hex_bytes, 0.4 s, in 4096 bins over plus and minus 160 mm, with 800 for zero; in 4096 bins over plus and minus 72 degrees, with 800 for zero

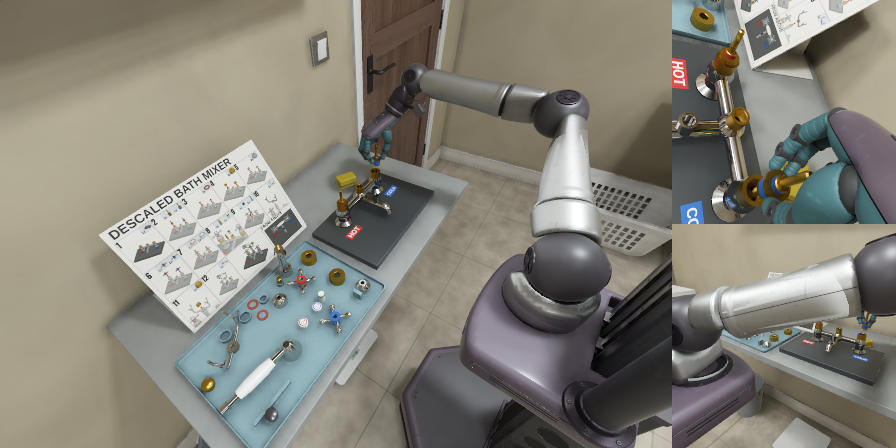R 77 539 817, 0 100 0, -97 0 -24, 22, tips 15 27 124, 24 64 125, 6 64 126, -10 43 56, -22 42 51. Base. Camera 1504, -6 71 71, 100 9 0

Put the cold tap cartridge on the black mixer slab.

8028127F9800800800ED2800800800800800800800800800800800800800800800800800800
